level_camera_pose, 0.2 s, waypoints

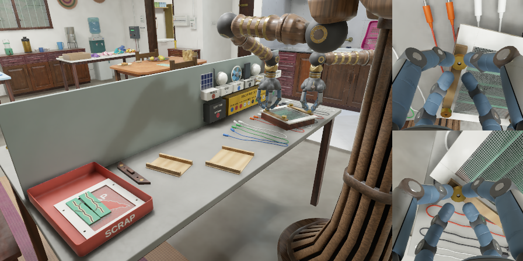R 660 505 1481, 0 100 0, -36 0 93, 27, tips 0 -23 178, 24 -1 178, 2 23 177, -22 1 178. L 422 505 1522, 0 100 0, 13 0 99, 27, tips 0 26 178, 23 3 178, 2 -20 177, -23 0 178. Base. Camera 1397, -1 39 92, 100 3 0
R665626620500600500464500593027t500500500i500500500m500500500r500500500 L605626631500600500513500599027t500500500i500500500m500500500r500500500 B500500500

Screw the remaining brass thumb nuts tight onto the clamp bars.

R678608622500600500463500593073t500475500i525502501m498526501r474499501 L605612611500600500513500599074t500523500i526497501m498472502r474500501
